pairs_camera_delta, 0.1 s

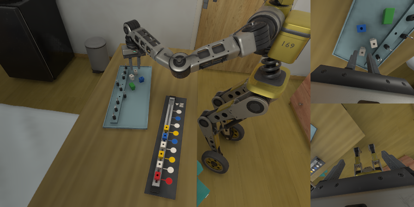R 283 -517 952, -1 68 73, 59 -59 56, 110. L -106 -192 979, -1 68 73, -96 19 -19, 28. Base. Camera 641, 1 -68 -73

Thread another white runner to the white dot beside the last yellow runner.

L: position x=+0 y=+2 z=+2 rotation rx=+0.0 ry=+0.0 rz=+0.1 | base forward=+0 left=+0 turn_left=+0.0
